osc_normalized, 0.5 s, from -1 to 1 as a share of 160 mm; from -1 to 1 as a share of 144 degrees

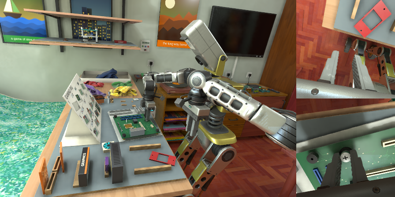R 365 -98 59, 0 0 -100, -11 99 0, 18. L 288 299 207, 0 0 -100, 6 -100 0, 26. Base. Camera 614 821 558, -24 -90 -36, -97 23 8

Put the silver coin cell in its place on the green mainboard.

[-0.003, 0.004, -0.064, 0.000, 0.000, 0.000, 0.99, 0.000, 0.000, 0.000, 0.000, 0.000, 0.000, 0.54, 0.000, 0.000, 0.000]
